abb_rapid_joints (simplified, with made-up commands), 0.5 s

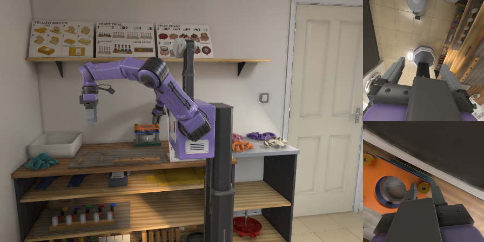R joints 152 59 -86 53 60 -65 -34, 141 -888 1013, 20 -27 -94, -80 -59 0, 37. L joints 145 19 51 84 -5 -104 77, 499 97 1208, 0 0 -100, 0 -100 0, 94. Torso joints 780. Base. Camera 323 1322 1417, -17 -97 -17, -98 18 0
T_ROB_R: MoveAbsJ [152.3,59.0,-86.0,53.1,60.2,-65.0,-34.2], v10, fine, tool0;
T_ROB_R: g_MoveTo 37.3;
T_ROB_L: MoveAbsJ [145.3,19.0,50.8,84.0,-5.2,-103.8,76.8], v10, fine, tool0;
T_ROB_L: g_MoveTo 94.0;
Set_torso [780.4];
Set_base [0.0,0.0,0.0];

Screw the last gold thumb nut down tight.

T_ROB_R: MoveAbsJ [151.1,58.1,-85.6,54.4,59.9,-63.6,-30.7], v20, fine, tool0;
T_ROB_R: g_MoveTo 15.3;
